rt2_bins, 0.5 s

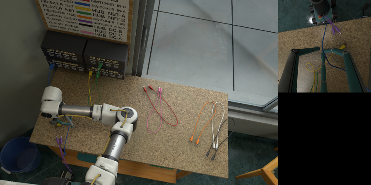R 419 33 110, -11 -13 -99, 64 75 -17, 11, tips 0 -26 199, 4 -3 194, -3 -3 193. Base. Camera 22 -302 1419, 45 -3 -89, 11 -99 8

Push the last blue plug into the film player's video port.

0 141 106 146 128 128 128 227 128 128 128 128 128 128 128 128 128 128 128 128
